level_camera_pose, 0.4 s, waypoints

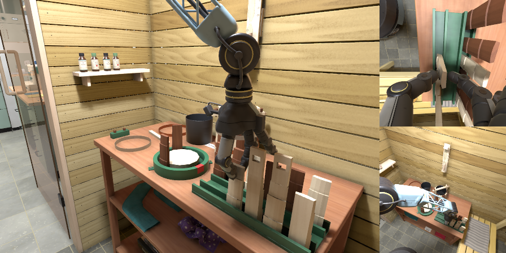R 122 277 514, 6 100 6, 73 -8 67, 18, tips 0 -21 176, 30 124 157, 0 20 178, -30 122 160. Camera 1191, 0 31 95, 100 0 0
R530569378506600506573492567018t500500500i500500500m500500500r500500500

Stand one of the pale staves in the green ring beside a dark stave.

R531569378506600506573492567000t500507501m500492500r500503497
